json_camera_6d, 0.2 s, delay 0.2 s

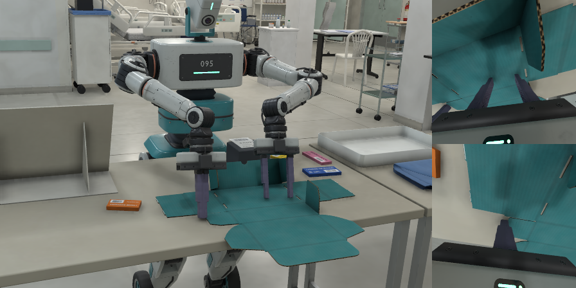R -37 188 1400, 2 100 -3, 94 -1 33, 0. L 185 149 1542, 3 99 -11, 99 -2 16, 62. Base. Camera 607, 3 -96 -29
{"right": {"position": [-0.037, 0.188, 1.400], "rotation": [-0.330, 0.034, 0.943, 0.944, -0.009, 0.331], "gripper": 0.000}, "left": {"position": [0.185, 0.149, 1.542], "rotation": [-0.153, 0.110, 0.982, 0.988, -0.015, 0.156], "gripper": 0.062}, "base": [0.000, 0.000, 0.000]}

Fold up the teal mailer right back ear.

{"right": {"position": [-0.029, 0.184, 1.400], "rotation": [-0.331, 0.034, 0.943, 0.943, -0.019, 0.332], "gripper": 0.000}, "left": {"position": [0.186, 0.167, 1.551], "rotation": [-0.152, 0.082, 0.985, 0.988, -0.016, 0.154], "gripper": 0.062}, "base": [0.000, 0.000, 0.001]}
